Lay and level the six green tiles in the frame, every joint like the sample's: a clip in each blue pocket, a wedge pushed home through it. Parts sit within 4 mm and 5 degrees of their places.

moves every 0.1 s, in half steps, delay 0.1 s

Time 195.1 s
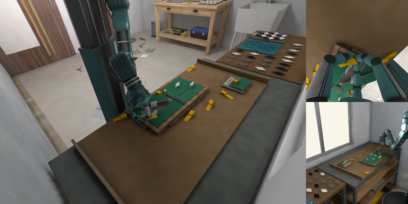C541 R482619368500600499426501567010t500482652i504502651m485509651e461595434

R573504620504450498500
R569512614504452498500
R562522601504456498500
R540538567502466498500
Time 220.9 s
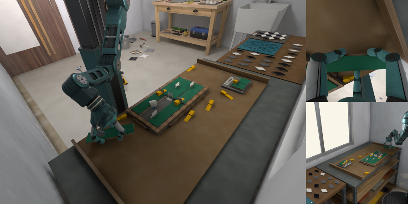C541 R449627348500600500407500536069t500460652i533519651m457525652e444582418

R502526502
R500514502
R500508502
R500506502
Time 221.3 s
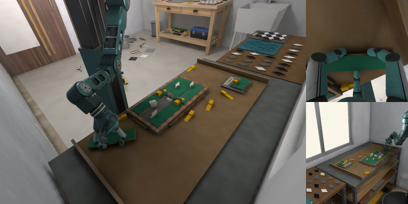C541 R449634348500600500407500536069t500460652i533519651m457525652e444583419

R502504500
hold
hold
hold
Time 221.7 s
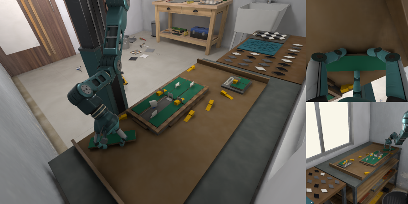C541 R449635348499600500407500536069t500460652i533519651m457525652e444583419

R500502502
Rt500502499i495497499m514492498
R498502502t500492501i506504501m503498500
R498502500t500486501i514508501m496502500
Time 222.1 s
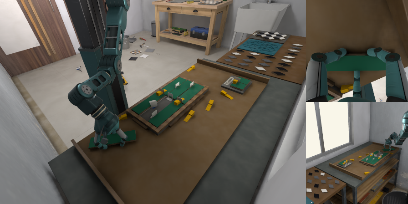C541 R450635348499600500407500535070t500459652i534519651m457525652e444583419

Rt500485501i515508501m495503500
R500500500t500490500i511507500m494503500
R500498500t500497500i504502500
R500494500
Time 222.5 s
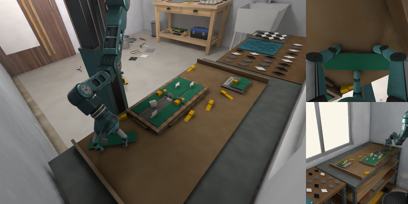C541 R449635348500600500407500536095t500444653i548528652m452527652e444583419

R500490500m500500501
R500484500m501500500
R500478502
R500472502
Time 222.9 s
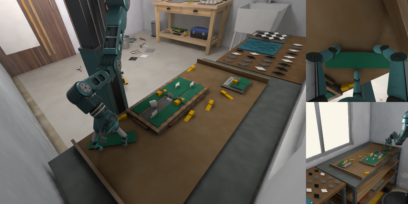C541 R449633348500600499407500536095t500444653i548528652m452528653e444582419

R500468500
R502466500
R502478500
hold
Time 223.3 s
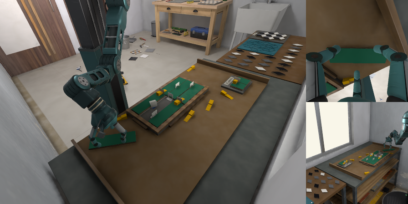C541 R449627348500600499407500536095t500444653i548528652m452528652e444582419

R500498500
hold
R500496500500502500500t500502500i498499500m503498500
R503476506500504500500t500508500i493496500m508496500
R511458515498510498500t500512500i490494500m511494500
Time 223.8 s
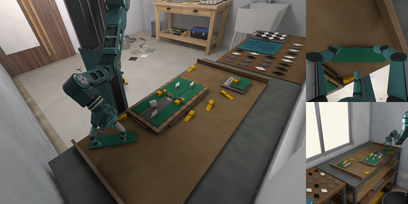C541 R449626348500600500407500536092t500446653i547527652m453527652e444582418

R532458541496516496500t500512500i490494500m510494500
R555472571496522496500t500512500i490494500m510494500
R571486594497526494500t500512500i490494500m510494500
R578494601497528494500t500513500i490494500m510494500
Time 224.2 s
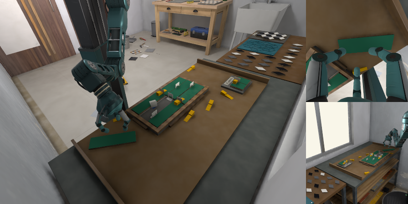C541 R457618358502600496412503548063t500461653i536520653m466520652e447589425

R578500603495528494500t500513500i489494500m510494500
R580500603495528494500t500506500i490494500m506497500
R580500603495528492500t500504500i495497500m504498500
R578498603497528492500t500502499i499499499
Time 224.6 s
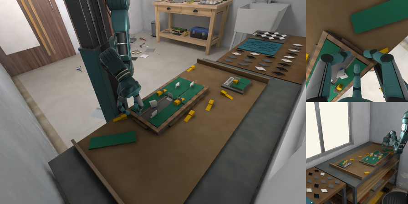C541 R473618379505600492424509564037t500474653i523513653m476514652e455602444

R573500596497526492500t500506498i495497498m506497498
R566500586497524494500t500501500i498499500m502499500
R552500567497518494500t500502499i497498499m503498499
R539500549499514494500t500498501i501501501m499500501
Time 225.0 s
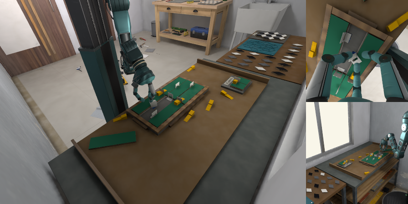C541 R487618396507599489435513575029t500478652i520512652m480512651e459608463

R521500526
hold
hold
hold
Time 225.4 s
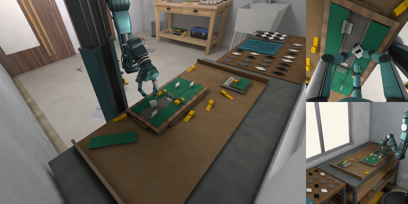C541 R492618403509599488441515579032t500476653i521512652m479512652e459609469

hold
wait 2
R502510502500502500500
R506522501500504502500
R506530501
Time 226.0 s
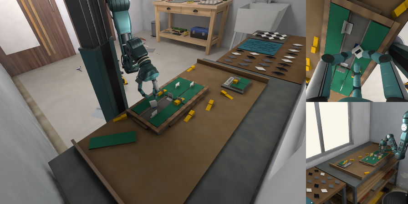C541 R492618403509599488441515579032t500476653i521512652m479512652e459609469

R506528499
R504528498
R502524498
R500516498
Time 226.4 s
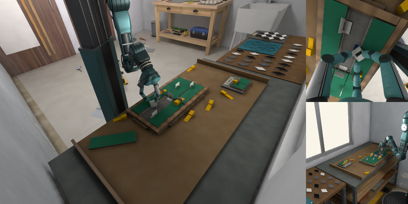C541 R493624403508599488442514580032t500476653i521512652m479512652e458609473

R500506500
hold
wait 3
Rt500505500i496498500m504498500
hold
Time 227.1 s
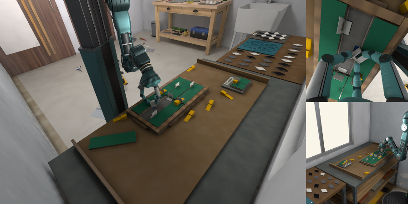C541 R493626403508599488442515580032t500476653i521512652m479512652e458609474

Rt500505500i496497500m504497500
Rt500505500i496497500m504497500
Rt500505500i496497500m504497500
Rt500505500i496497500m504497500
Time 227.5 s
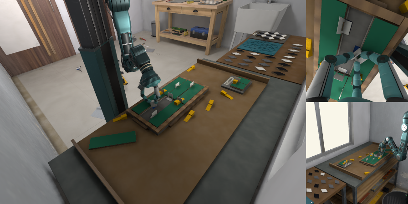C541 R493626403508599488442515580021t500482653i517510653m483510653e458609474

Rt500505500i495497500m505497500
Rt500505500i495497500m505497500
Rt500505500i495497500m505497500
Rt500501500i495497500m505497500
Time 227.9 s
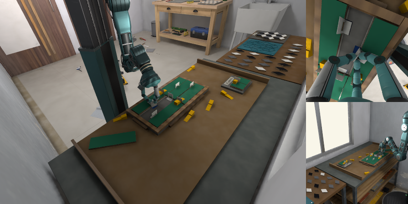C541 R493626403508599488442515580009t500488653i512507653m489507653e458609474

Rt500500499i494497499m501500499
Rt500502499m502499499
Rt500508497i495497497m505497497
Rt500511495i493496495m510494495
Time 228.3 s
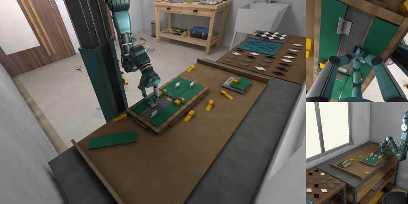C541 R493626403508599488442515580005t500488653i508504653m491505653e458609474

Rt500512494i490494493m512493493
Rt500512494
Rt500511495m510493494
Ri491494494m509493494
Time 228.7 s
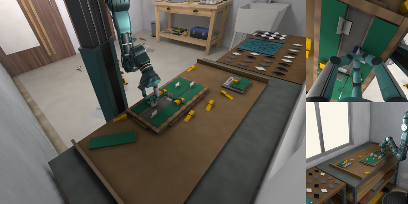C541 R493626403508599488442515580001t500489653i507504652m493504652e458609474

Ri491494494m509493494
Ri491494494m509493494
Ri492494494m509493494
R502500498504498502500i492494494m509493494
R502498496511490507500i492494494m508493494
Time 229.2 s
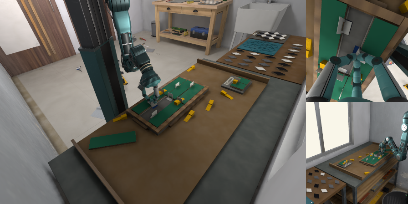C541 R493626403508599488442514580001t500489653i507504652m493504652e458609474

R502498496517486512500i492493494m508493494
R502498496519484514500i492493495m508492495
R501498494520484516500i492493495m508492495
R503498494520484516500t500512494i492493495m508492495
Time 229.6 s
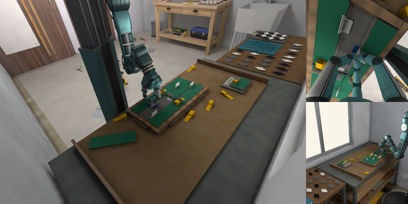C541 R493626402500600500434500575001t500489653i507504652m493504652e461608466

R505500493520488516500i492493495m508492494
R507502493520496518500i492493495m508492494
R509502493520500520500i492493495m508492494
R509502491520500520500i493493495m507492495
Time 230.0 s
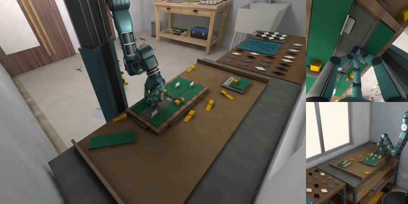C541 R494626401487598514430481569001t500489653i507504652m493504652e466605455

R509502491520500520500i493493495m507492495
R507502491520500520500i493493495m507492495
R506500495516500517500i493493495m507492495
Ri493493495m507491495
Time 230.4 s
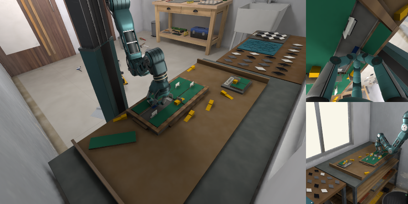C541 R495626400473592528434461565001t500489653i507504652m493504652e472601447

Ri493493495m507491495
R500500500i493493495m507491495
Ri494493495m507491494
Rt500506497i497496498m504495498
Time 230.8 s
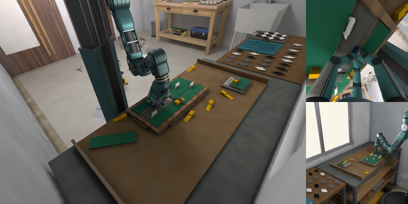C541 R495626400471591529435459564001t500489653i507504652m493504652e474599445

Rt500499500i500500501m500500501
R500502500i501500500m499501500
R500502500t500499499i501501499m499501499
Rt500499499i502501499m498501499
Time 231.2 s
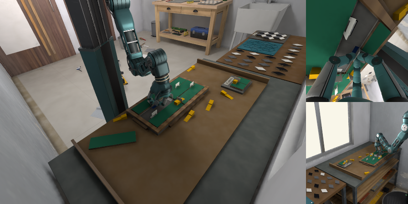C541 R495627400471591529435459564004t500487654i508505653m492505653e474599445

Rt500498500i503502500m497502500
Rt500495499i506503500m494504500
Rt500497499m495503500
Ri503502500
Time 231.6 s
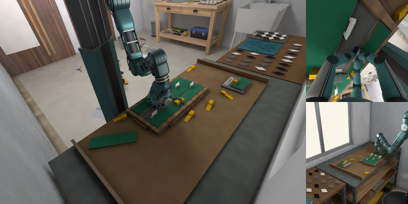C541 R495627400471591529435459564013t500484653i512507652m488507652e474600445

hold
Rt500501500
R502500498
hold
R504500496
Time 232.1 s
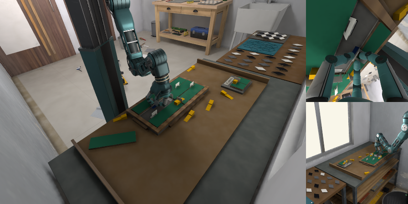C541 R495627400471591529435459564016t500483652i514508652m486508652e474599445

R506502495
R506502495
R506502495
R506502495
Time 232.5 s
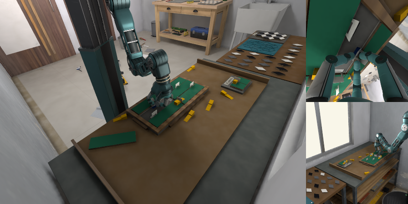C541 R496627399472591529435459564016t500484652i514508652m486508652e474599444

R505502493
R505502493
R506500495
R506498495
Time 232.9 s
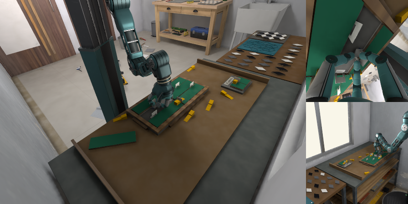C541 R497627397471591529435459564016t500484652i514508652m486508652e475598443

R506494495
R504492496
R504492498
R502492498
